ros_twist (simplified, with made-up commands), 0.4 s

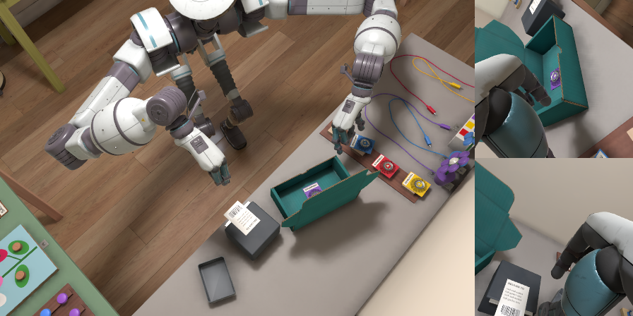R 723 -227 1189, 18 4 -98, 97 18 18, 22, tips 21 29 153, 22 87 155, 9 54 94. L 740 244 1013, 36 15 -92, -33 94 2, 66, tips 22 1 153, 21 -116 155, 8 -54 92. Base. Camera 1204 -339 2274, -41 15 -90, 46 89 -6

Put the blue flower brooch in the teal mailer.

right_twist: {linear: {x: 0.000, y: 0.000, z: 0.000}, angular: {x: 0.00, y: 0.00, z: 0.00}}
right_gripper: {position: 0.022}
right_thumb: {thumb_x: 0.000, thumb_y: 0.000, thumb_z: 0.000}
right_index: {index_x: 0.000, index_y: 0.000, index_z: 0.000}
right_middle: {middle_x: 0.000, middle_y: 0.000, middle_z: 0.000}
left_twist: {linear: {x: -0.018, y: 0.093, z: -0.073}, angular: {x: 0.07, y: -0.22, z: 0.54}}
left_gripper: {position: 0.066}
left_thumb: {thumb_x: 0.000, thumb_y: 0.000, thumb_z: 0.000}
left_index: {index_x: 0.000, index_y: 0.000, index_z: 0.000}
left_middle: {middle_x: 0.000, middle_y: 0.000, middle_z: 0.000}
cmd_vel: {linear: {x: 0.000, y: 0.000}, angular: {z: 0.000}}
